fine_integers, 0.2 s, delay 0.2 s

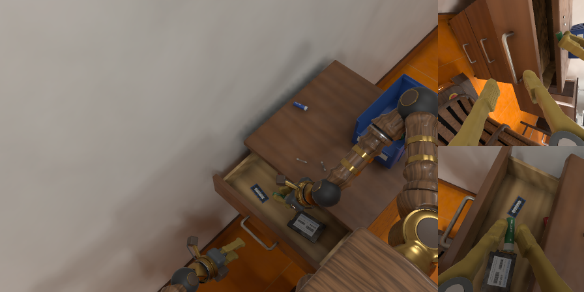R 398 -243 133, 60 9 -80, 16 -99 1, 13. L 389 -43 90, 0 -83 -56, 0 -56 83, 38. Camera 36 233 1403, 41 -31 -85, -70 -71 -7
39773,-24317,13345,-29252,-2396,-9821,1284,38935,-4274,8969,21665,-37,5,3800

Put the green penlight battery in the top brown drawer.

39647,-23575,4293,-28433,-2408,-11254,115,38915,-4274,8961,21667,-39,-3,3800
